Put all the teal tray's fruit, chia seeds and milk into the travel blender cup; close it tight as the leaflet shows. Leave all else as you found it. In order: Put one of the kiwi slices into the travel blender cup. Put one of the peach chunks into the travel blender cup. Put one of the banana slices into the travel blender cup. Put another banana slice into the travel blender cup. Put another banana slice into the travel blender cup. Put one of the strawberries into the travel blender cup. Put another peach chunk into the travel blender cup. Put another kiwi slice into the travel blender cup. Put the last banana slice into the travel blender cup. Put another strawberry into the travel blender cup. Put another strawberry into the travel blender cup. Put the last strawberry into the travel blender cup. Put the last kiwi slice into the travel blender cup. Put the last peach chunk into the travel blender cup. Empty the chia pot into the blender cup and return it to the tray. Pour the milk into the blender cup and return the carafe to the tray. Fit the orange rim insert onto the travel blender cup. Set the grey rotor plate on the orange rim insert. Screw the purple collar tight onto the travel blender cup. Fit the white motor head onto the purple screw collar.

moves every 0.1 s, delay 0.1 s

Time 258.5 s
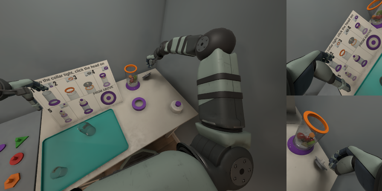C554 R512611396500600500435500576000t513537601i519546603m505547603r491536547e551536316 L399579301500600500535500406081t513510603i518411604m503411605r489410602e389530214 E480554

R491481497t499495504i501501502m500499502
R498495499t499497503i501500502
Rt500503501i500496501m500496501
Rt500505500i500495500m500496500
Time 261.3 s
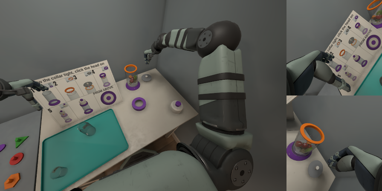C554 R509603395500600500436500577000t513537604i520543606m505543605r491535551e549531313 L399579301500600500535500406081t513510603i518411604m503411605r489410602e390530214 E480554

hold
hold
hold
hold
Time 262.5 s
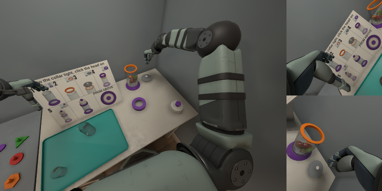C554 R509603395500600500436500577000t513537604i520543606m505543605r491535551e549531313 L399579301500600500535500406081t513510603i518411604m503411605r489410602e389530214 E480554

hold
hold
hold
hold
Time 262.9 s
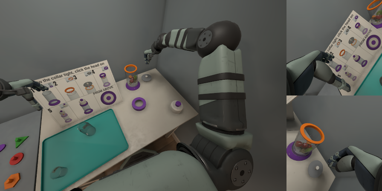C554 R509603395500600500436500577000t513537604i520543606m505543605r491535551e549531313 L399579301500600500535500406081t513510603i518411604m503411605r489410602e389530214 E480554

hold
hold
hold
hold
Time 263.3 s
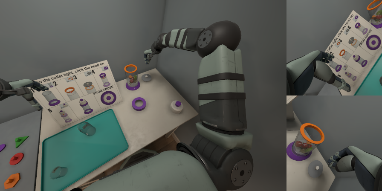C554 R509603395500600500436500577000t513537604i520543606m505543605r491535551e549531313 L399579301500600500535500406081t513510603i518411604m503411605r489410602e389530214 E480554

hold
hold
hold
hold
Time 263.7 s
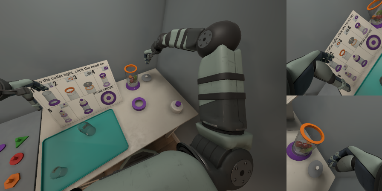C554 R509603395500600500436500577000t513537604i520543606m505543605r491535551e549531313 L399579301500600500535500406081t513510603i518411604m503411605r489410602e389530214 E480554

hold
R500512503500502500500
R500526508500504500500t500499500i500502500m500503500r500500501
R500538512500506500500t500488501i500512501m500512501r500499503
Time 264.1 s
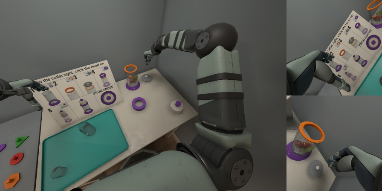C554 R509607396500600500438500578000t513537604i520543606m505543605r491535551e549532314 L399579302500600500535500406081t513510603i518411604m503411605r489410602e389530215 E480554

R499543515500507500500t500480501i499514500m500519501r500499504
R499545515500507500500t500480500i500518499m500517500r500499504
R499543514501507500500i500512499
R500535511501506500500
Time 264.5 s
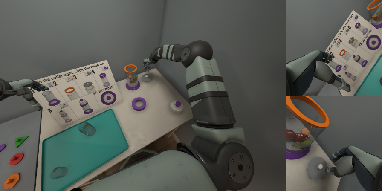C554 R508626403500600499446501584028t513519605i520559605m505561606r492534555e544546320 L399579301500600500535500406081t513510603i518411604m503411605r489410602e390530214 E480554

R500526508500505500500
R500513504
hold
R501499498
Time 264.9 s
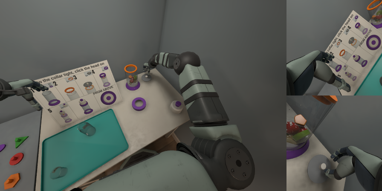C554 R508636406500600499451501587036t513515604i520563605m505563605r492533555e541556324 L399579301500600500535500406081t513510603i518411604m503411605r489410602e390530214 E480554

R501499498
hold
hold
hold
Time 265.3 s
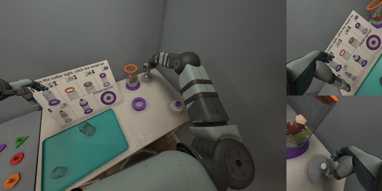C554 R508636406500600500451500587036t513515604i520563605m505563605r492533555e541557324 L399579301500600500535500406081t513510603i518411604m503411605r489410602e390530214 E480554

hold
hold
hold
R500510498
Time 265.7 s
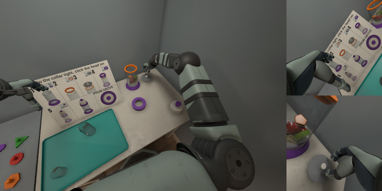C554 R508636406500600500451500587036t513515604i520563605m505563605r492533555e541557324 L399579301500600500535500406081t513510603i518411604m503411605r489410602e390530214 E480554

R500521498501500500500t500502500i500499500m500498500
R500523498t500504500
R500518499t501509499i499496500m500496499r500501498
R500510499t500501500i499500500m500499500r500501500
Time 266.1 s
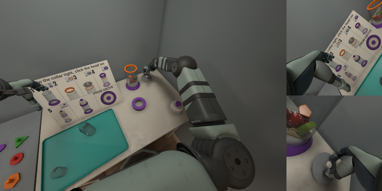C554 R508644406500600500451500587032t513517604i520562605m505562605r492533555e541561325 L399579301500600500535500406081t513510603i518411604m503411605r489410602e390530214 E480554

R501503498i500499500
Rr500500501
Rt499500500i500499500m500499500
Rt500504500i500496500m500495500
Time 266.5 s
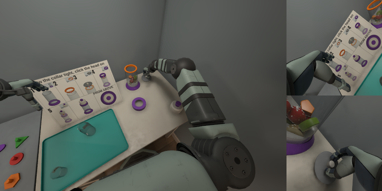C554 R508646406500600500451500587030t513518604i520561605m505561605r492534555e541563325 L399579301500600500535500406081t513510603i518411604m503411605r489410602e390530214 E480554

Ri500496500
Rt500504500i500496500m500495500
Rt500504500i500496500m500495500
Ri500496500m500495500
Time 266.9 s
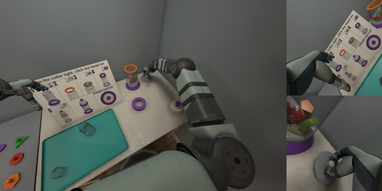C554 R508646406500600500451500587021t513522604i520557605m505555605r492534555e541563325 L399579301500600500535500406081t513510603i518411604m503411605r489410602e390530214 E480554

Rt500503500i500496500m500495500
Rt500503500i500495500m500499500
Rt500499500i500495500
Ri500495500m500501500
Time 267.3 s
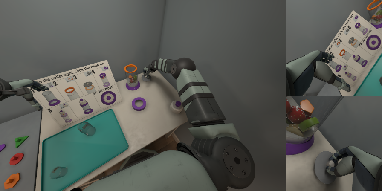C554 R508646406500600500451500587016t513524605i520552605m505552606r492534555e541563325 L399579301500600500535500406081t513510603i518411604m503411605r489410602e390530214 E480554

Rt500504499i500499499m500497499
Rt501511497i499498499m500495498r500500498
Rt501513497i499498499m500494498
Rt501509498m500496498r500500498
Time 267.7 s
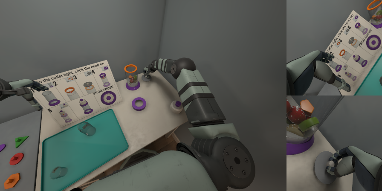C554 R508646406500600500451500587014t513525604i520551605m506552605r492534555e541563325 L399579301500600500535500406081t513510603i518411604m503411605r489410602e390530214 E480554

Rt501510498i499495499m499495498r500500498
Rt501511497i499494498m499494498r500500498
Rr500500498
Rt500512497m500493498r500500498
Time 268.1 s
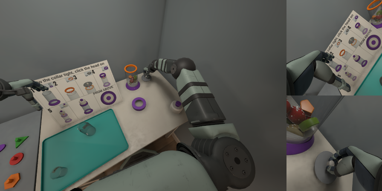C554 R508646406500600500451500587013t513526604i520551605m505551605r492534552e541563325 L399579301500600500535500406081t513510603i518411604m503411605r489410602e390530214 E480554

Rt500512496r500500498
hold
Rt500513496i499494498m500493497r500500498
Rr500501498
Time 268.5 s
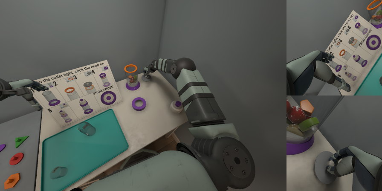C554 R508646406500600500451500587013t513526604i520551605m505551606r492534550e541563325 L399579301500600500535500406081t513510603i518411604m503411605r489410602e390530214 E480554

R501497499t500514496
R501488499r500501498
R501477499500499500500i499493498
R500465499r500501499
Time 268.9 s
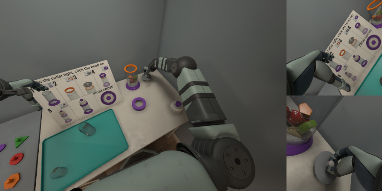C554 R508643406500600500450500587013t513526604i520551605m505551605r492535548e541562325 L399579301500600500535500406081t513510603i518411604m503411605r489410602e390530214 E480554

R500454499500498500500t501516495m499492496
R499449498t501517494i499492497
R499449497500498500500m500491496
R498449496500498500500
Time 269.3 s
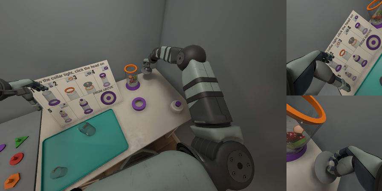C554 R507623406500600500448500586012t513526604i520550605m504551605r492536547e542550322 L399579301500600500535500406081t513510603i518411604m503411605r489410602e390530214 E480554

R496450496500498500500
R493450494500498500500
R489452491500498500500
R481456486500497500500
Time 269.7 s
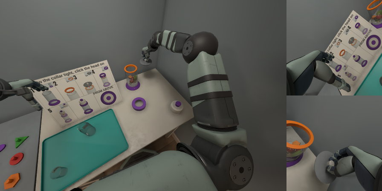C554 R505601404500600500446500584012t513526604i520550605m506551605r492536547e542538317 L399579301500600500535500406081t513510603i518411604m503411605r489410602e389530214 E480554

R473464482500496500500
R467480477499497500500
R463497474499498500500
R464511475500498500500
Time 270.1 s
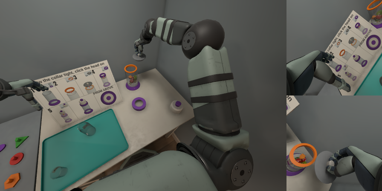C554 R492589396500600500442500581012t513526604i520550605m506551605r492536547e538530311 L399579301500600500535500406081t513510603i518411604m503411605r489410602e390530215 E480554

R468521478500498501500
R479524485500498501500
R489521491
R496512496500499500500
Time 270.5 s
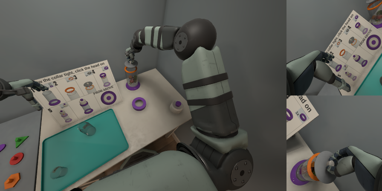C554 R480598388500600500440500580012t513526604i520550605m506551605r492536547e532529309 L399579301500600500535500406081t513510603i518411604m503411605r489410602e390530215 E480554

hold
R502499499
hold
hold
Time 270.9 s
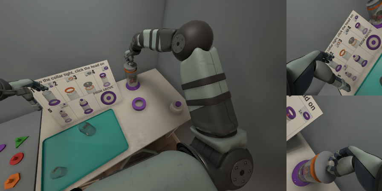C554 R479600387500600500439500579012t513526604i520550605m506551605r492536547e531530309 L399579301500600500535500406081t513510603i518411604m503411605r489410602e390530214 E480554

hold
hold
hold
hold
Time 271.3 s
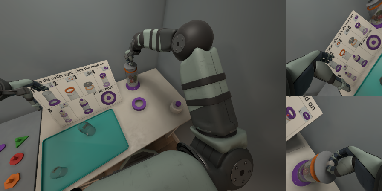C554 R479600387500600500439500579012t513526604i520550605m506551605r492536547e531530309 L399579301500600500535500406081t513510603i518411604m503411605r489410602e390530214 E480554

R502499499
hold
hold
hold
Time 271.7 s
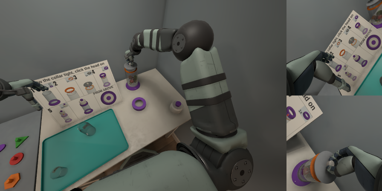C554 R479600387500600500439500579012t513526604i520550605m506551605r492536547e531530309 L399579301500600500535500406081t513510603i518411604m503411605r489410602e390530214 E480554

hold
hold
hold
hold
